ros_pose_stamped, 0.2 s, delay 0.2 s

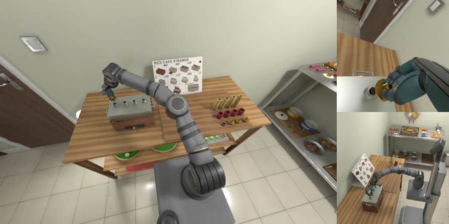R 553 374 247, -1 0 -100, 71 70 0, 9, tips 13 26 104, 20 48 106, 5 48 106. Base. Camera 14 145 711, 61 -13 -79, -20 -98 0
pose: {position: {x: 0.5529, y: 0.3742, z: 0.2468}, orientation: {x: -0.385, y: -0.923, z: 0.001, w: 0.003}}
gripper: {position: 0.0095}
thumb: {thumb_x: 0.0129, thumb_y: 0.0263, thumb_z: 0.1043}
index: {index_x: 0.0202, index_y: 0.0483, index_z: 0.1056}
middle: {middle_x: 0.0050, middle_y: 0.0485, middle_z: 0.1055}
base: {forward: 0.0000, left: 0.0000, turn_left: 0.000}

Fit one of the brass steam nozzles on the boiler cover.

pose: {position: {x: 0.5511, y: 0.3808, z: 0.2378}, orientation: {x: -0.382, y: -0.924, z: 0.001, w: 0.002}}
gripper: {position: 0.0000}
thumb: {thumb_x: 0.0139, thumb_y: 0.0368, thumb_z: 0.1012}
index: {index_x: 0.0190, index_y: 0.0432, index_z: 0.1037}
middle: {middle_x: 0.0048, middle_y: 0.0433, middle_z: 0.1032}
base: {forward: 0.0000, left: -0.0001, turn_left: 0.000}
